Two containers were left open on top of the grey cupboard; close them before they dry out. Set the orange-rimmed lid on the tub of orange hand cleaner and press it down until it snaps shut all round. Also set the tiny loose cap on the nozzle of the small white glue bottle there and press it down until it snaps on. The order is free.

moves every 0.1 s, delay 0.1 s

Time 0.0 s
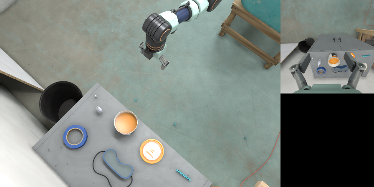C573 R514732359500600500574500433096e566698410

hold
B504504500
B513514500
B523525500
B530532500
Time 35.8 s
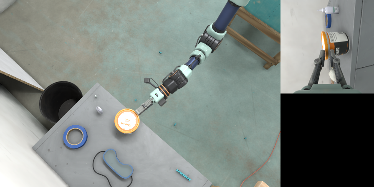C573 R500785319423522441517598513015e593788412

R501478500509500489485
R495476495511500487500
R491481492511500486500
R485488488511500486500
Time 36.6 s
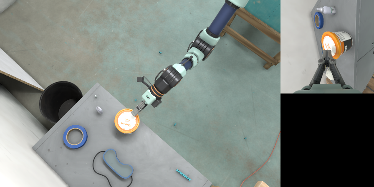C573 R493775313437561452549579537000e573772391

R496499497
hold
R500501500
hold
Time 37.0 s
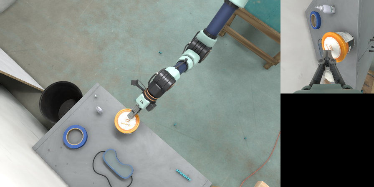C573 R490775311440566455552575541000e571769389

R499501499
R494505496
R490510492500500499500
R489513491
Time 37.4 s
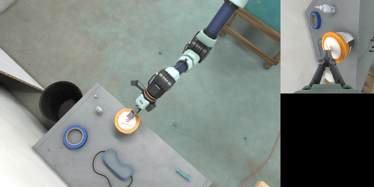C573 R489776310440566455552575541000e570768388

R492512494
R497511498
R500510500
R501510501
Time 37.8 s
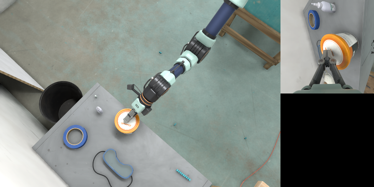C573 R486781308441566454553575540000e569767388

R502512501500500500500
R502516502
R502518502
R502518502
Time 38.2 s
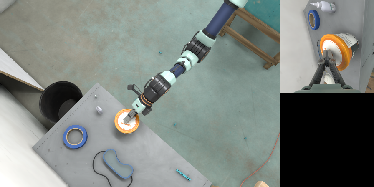C573 R486781308440565454551576539000e570769389

hold
hold
R501507500
R499496500503500498532
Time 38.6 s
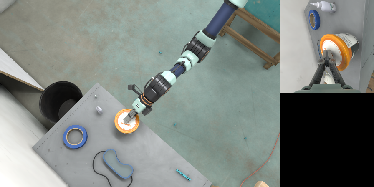C573 R486781308440565454552576540000e570769389

R494483504506497500500
R487472510508494504500
R482471516511492506500
R481478519514491507500
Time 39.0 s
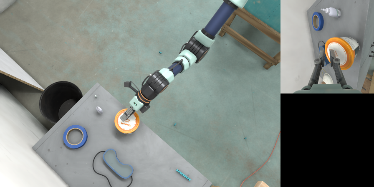C573 R481772313440568457544572553032e565765387

R479484521515490508500
R477488523515490508500
R476494524515490508500
R476498524515491508500
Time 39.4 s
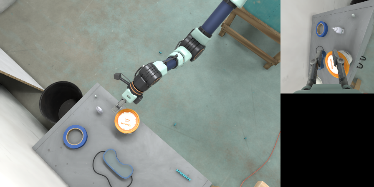C573 R473767321439569462529564571032e560761388

R475502525515490509500
R476504524514490509500
R478508523514490508500
R480512521515491508500
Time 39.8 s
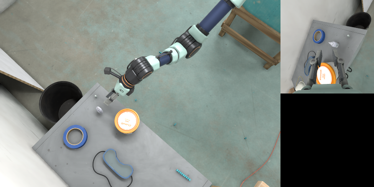C573 R463769331436570468511550586032e556760392

R481517519515491509500
R483521517515490508500
R485525515515490508500
R487528513514490508500
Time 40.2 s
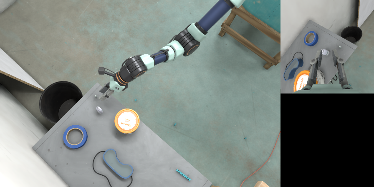C573 R456777338432569474494530595032e555761395

R490531511514490509500
R490531512514490509500
R489532512514491508500
R490530511513491508500
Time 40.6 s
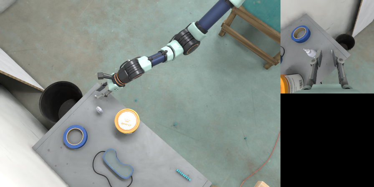C573 R451792344427565478476506597032e556764398

R494519506508494505500
hold
R500501499501500501500
hold
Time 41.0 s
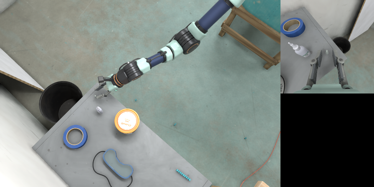C573 R450795345426564479472500596032e557765399

R501500500500500500500
R500500500
hold
R499501499
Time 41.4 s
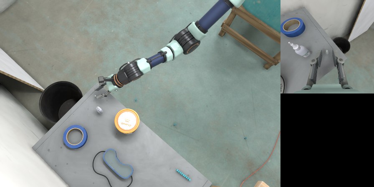C573 R450795345426564479472500596032e557765398

R495506498
R490512497
R488513497
R490512497
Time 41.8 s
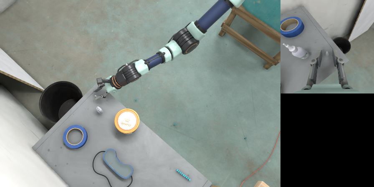C573 R446799343426564479472500596032e554762397

R493511498
R496509499
hold
hold
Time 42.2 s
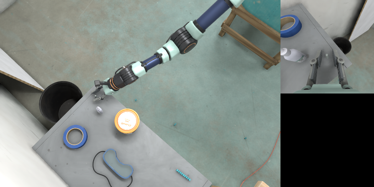C573 R445802343426564479473500596032e552759396

R500501500
R500501500500500500468
hold
hold
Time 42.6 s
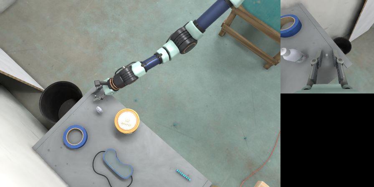C573 R445802343426564479473500596013e552759396

hold
hold
hold
hold
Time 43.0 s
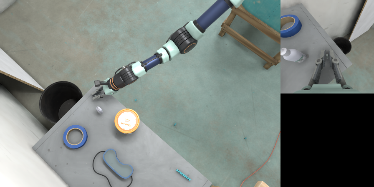C573 R445802343426564479472500596010e552759396

hold
R500486499
R501470499
R502454496
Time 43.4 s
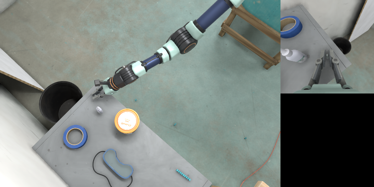C573 R445795343426564479472500596010e552760396

R505449493
R512451483
R521462472
R528477462
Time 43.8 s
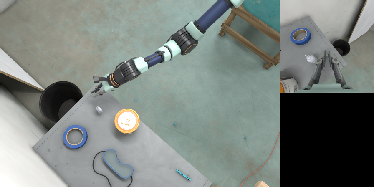C573 R449778337426564479472500596010e553758393

R530488460
R520496474
hold
R500500500
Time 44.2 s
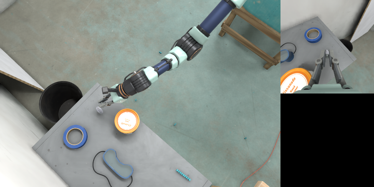C573 R458775326426564479473500596010e557757387

hold
R499500499
R492501498
R485502496501500501500
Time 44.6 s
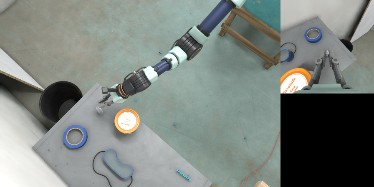C573 R456776325426564479473500596010e556756386

R484502495502500501500
R487504495
R493505497501500500500
R497506499
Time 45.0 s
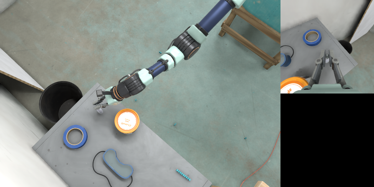C573 R451777324426564481473497596010e552749384

R500509500
R500510500
R500510500
R501510500
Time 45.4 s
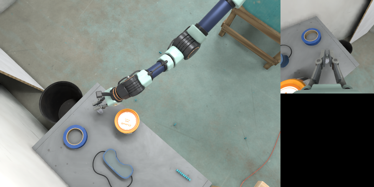C573 R451781324426564481473497596010e552750384

R501509501
R501508501
R501507501
R502509502
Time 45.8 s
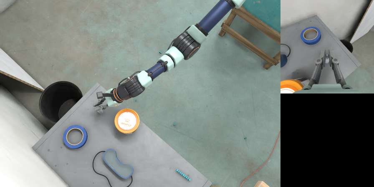C573 R451783324425563480473498596010e553751385

R503511503
R504513503
hold
hold
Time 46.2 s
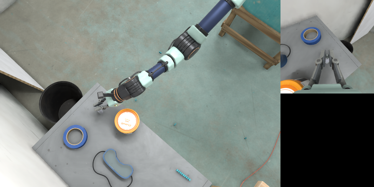C573 R451783324424562480473498596010e554752385

R502510503
R501506502
R500503501
R500500500
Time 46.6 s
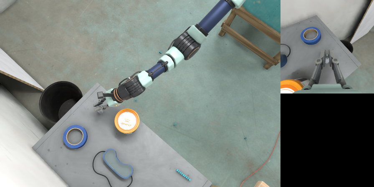C573 R451783324425563480473498596010e553751385

R500498501
R500497501
R499497500
hold
